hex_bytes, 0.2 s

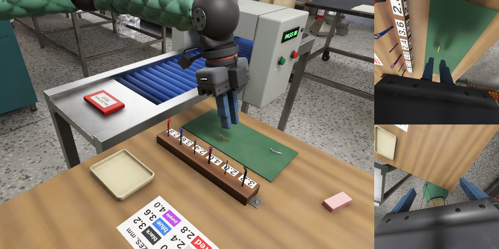R -268 152 154, 0 100 0, -8 0 -100, 110. L 105 306 445, 23 94 -24, 70 0 71, 16. Camera 365, 3 58 81, 100 -4 0

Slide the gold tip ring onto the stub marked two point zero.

80481080580080080100084A8068D47F27FB7EFDAB
